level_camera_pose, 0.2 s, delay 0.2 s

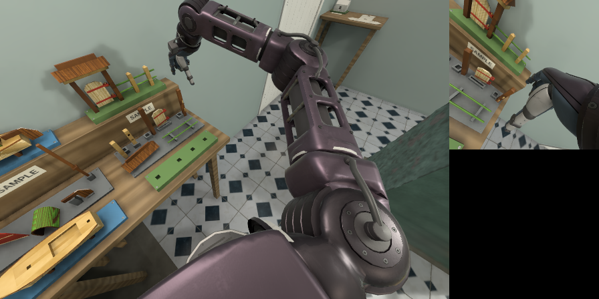R -147 274 509, 0 100 0, -75 0 66, 61, tips 13 -11 103, 13 89 104, 5 37 66, -9 34 59, -18 32 56. Base. Camera 1283, 0 81 58, 100 0 0
R463569377500600500425500566061t500500500i500500500m500500500r500500500l500500500 B500500500

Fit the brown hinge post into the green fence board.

R462570378500600500426500567042t500512501i500484501m500500496r500500497l501500493
